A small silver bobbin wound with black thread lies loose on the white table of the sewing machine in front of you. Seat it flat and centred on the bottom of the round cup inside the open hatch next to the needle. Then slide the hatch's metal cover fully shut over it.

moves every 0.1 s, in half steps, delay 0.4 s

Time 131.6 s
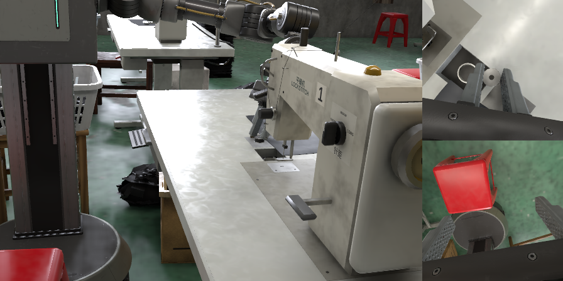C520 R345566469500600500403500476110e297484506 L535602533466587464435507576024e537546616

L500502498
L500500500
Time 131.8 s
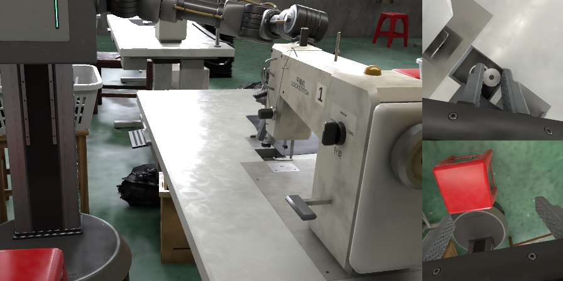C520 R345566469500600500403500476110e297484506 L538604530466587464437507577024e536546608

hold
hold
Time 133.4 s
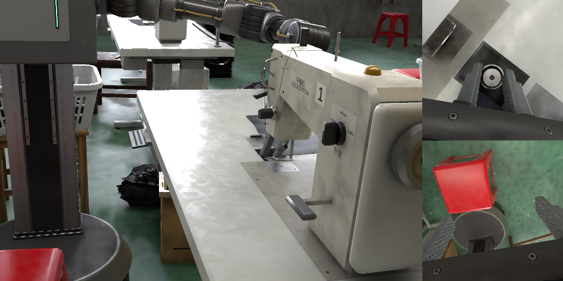C520 R345566469500600500403500476110e297484506 L540612528467587464436508576029e536545607

L498464506e504478512
L494456514e505468524
L489460522500498498500e507472532
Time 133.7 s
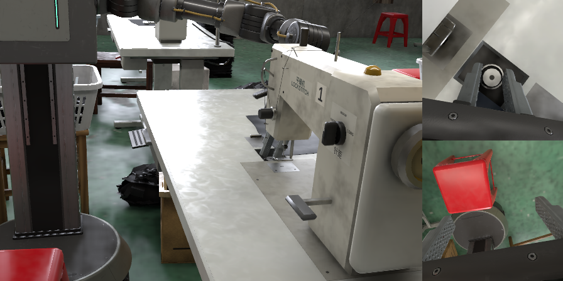C520 R345566469500600500403500476110e297484506 L541612527467587464436508576029e536545607

L487476532506490496500e505484538
L489490542512480494471
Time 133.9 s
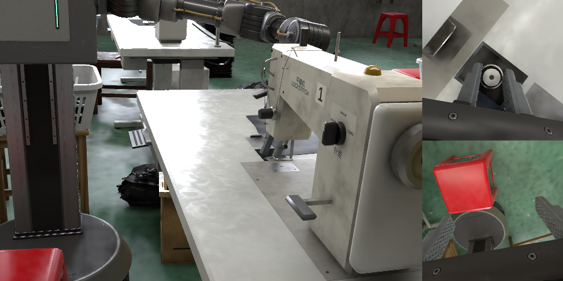C520 R345566469500600500403500476110e297484506 L540609528467587463436508576029e537543608

L488500554518472495500
L486500560518468493500
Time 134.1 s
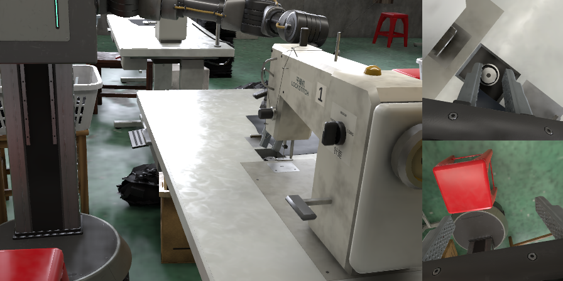C520 R345566469500600500403500476110e297484506 L539605530468587463436508576029e537540611

L484502562520468493500
L484502562520470493500
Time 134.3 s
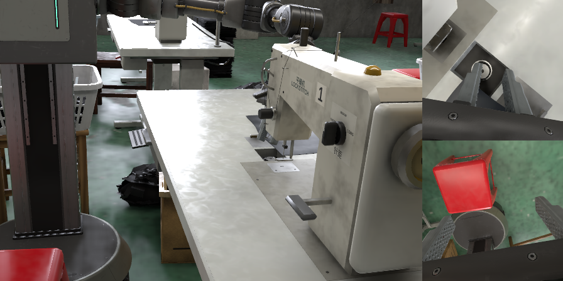C520 R345566469500600500403500476110e297484506 L538604534472589465431506572029e538539615

L486502562520470493500
L486502562518470493500
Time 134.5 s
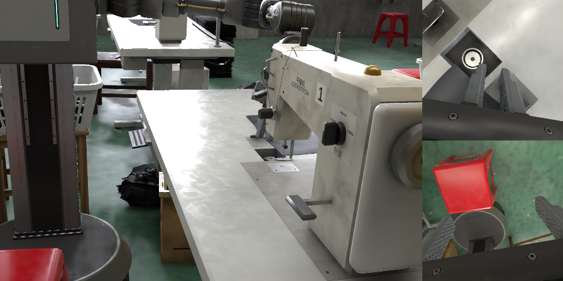C520 R345566469500600500403500476110e297484506 L537604540478592468423504564005e538537621

L486502562518470493500
L484502560518472495500
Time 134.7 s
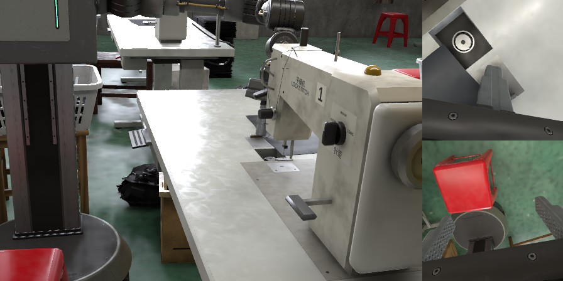C520 R345566469500600500403500476110e297484506 L536604545482594471418502557000e538536623

L489504548516476494500
L491508534512482496500
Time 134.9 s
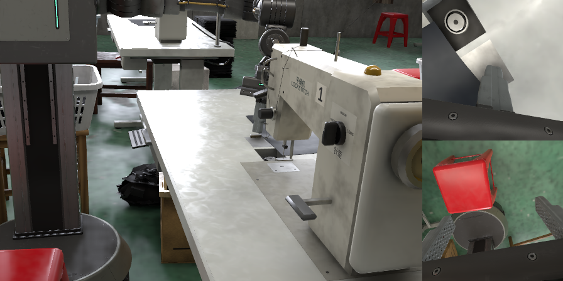C520 R345566469500600500403500476110e297484506 L534604552489597477411501546000e537533628

L495516520508488498500
L498522506
